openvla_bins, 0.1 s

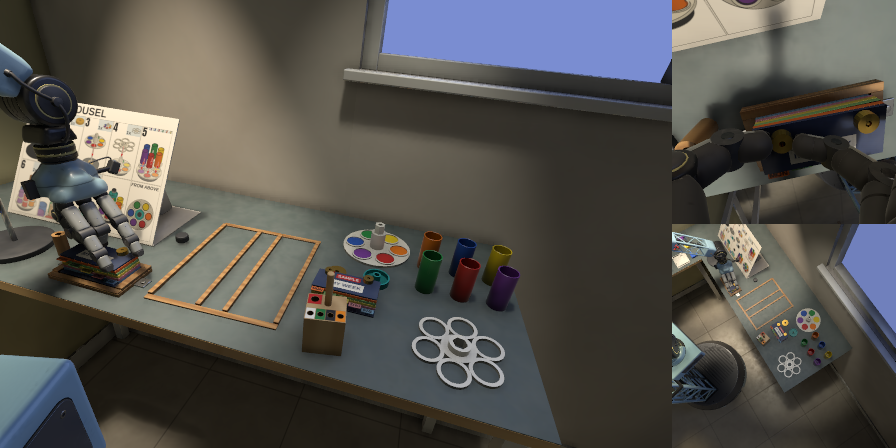R -502 40 700, -1 89 45, 87 23 -43, 17, tips 0 -22 157, 30 109 169, 0 17 160, -30 110 169. Camera 1268, 9 -87 -48

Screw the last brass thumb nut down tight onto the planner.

128 128 128 125 159 145 3 128 128 128 128 128 128 128 128 128 128 128 128
